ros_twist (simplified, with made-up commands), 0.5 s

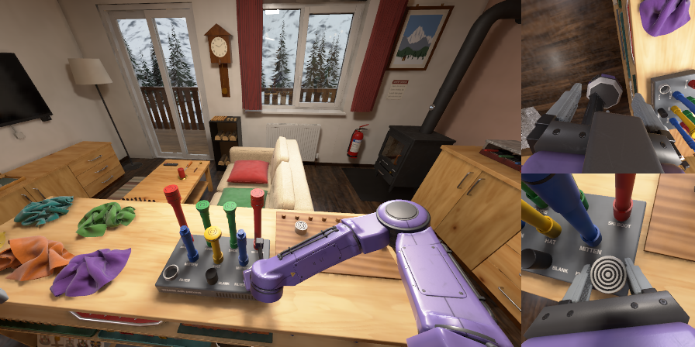R 448 -88 98, 53 3 -85, 5 -100 0, 58. L 381 464 330, 0 0 -100, 72 -69 0, 94. Base. Camera 136 -23 711, 81 -22 -54, -26 -97 0

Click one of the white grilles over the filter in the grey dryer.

right_twist: {linear: {x: 0.000, y: -0.002, z: -0.034}, angular: {x: 0.00, y: 0.02, z: 0.00}}
right_gripper: {position: 0.048}
left_twist: {linear: {x: 0.000, y: 0.000, z: 0.000}, angular: {x: 0.00, y: 0.00, z: 0.00}}
left_gripper: {position: 0.094}
cmd_vel: {linear: {x: 0.000, y: 0.000}, angular: {z: 0.000}}
